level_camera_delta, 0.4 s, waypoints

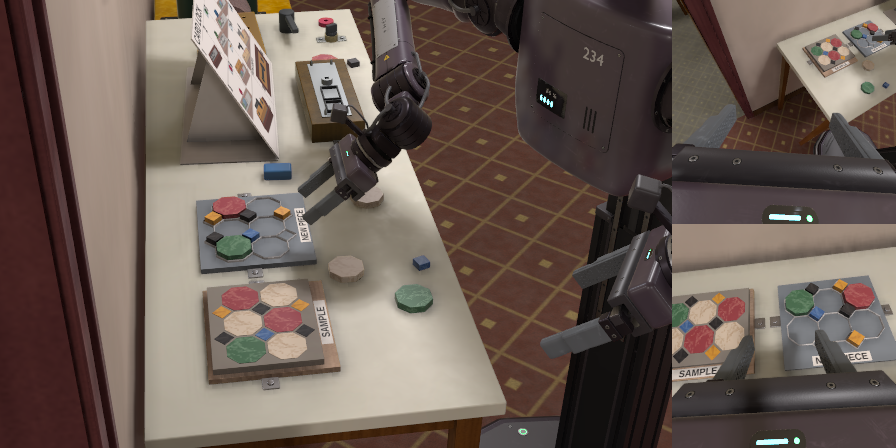R -42 946 1424, -74 67 -9, -12 0 99, 71. L 242 672 816, -66 68 32, 43 -1 90, 110. Base. Camera 1920, 0 57 82, 100 0 0

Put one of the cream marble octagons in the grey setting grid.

R550540478500500497500 L500500500500500500500 B500500500
